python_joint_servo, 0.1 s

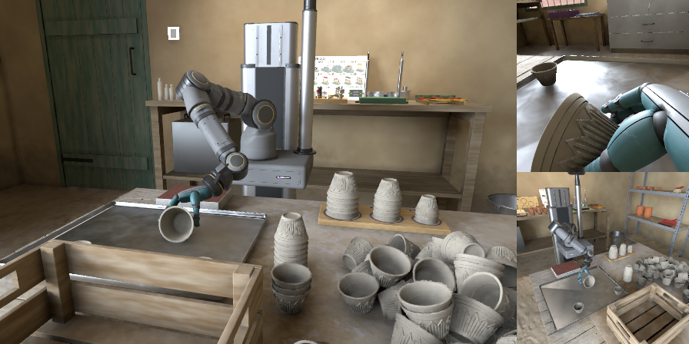R joints 49 65 54 119 39 -78 16, 544 -91 39, 77 0 -64, 0 -100 0, 73, tips 13 -8 104, 17 86 105, 3 69 105. Torso joints 243. Base. Camera 1308 284 379, -94 -21 -25, -22 97 0
arm.servo_j([0.854, 1.141, 0.937, 2.074, 0.689, -1.369, 0.275])
arm.gripper.move(0.073)
arm.move_thumb(0.013, -0.008, 0.104)
arm.move_index(0.017, 0.086, 0.105)
arm.move_middle(0.003, 0.069, 0.105)
torso.move(0.243)
base.move(0.000, 0.000, 0.000)

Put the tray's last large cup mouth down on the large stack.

arm.gripper.move(0.070)
arm.move_thumb(0.013, -0.005, 0.105)
arm.move_index(0.018, 0.087, 0.105)
arm.move_middle(0.003, 0.065, 0.105)
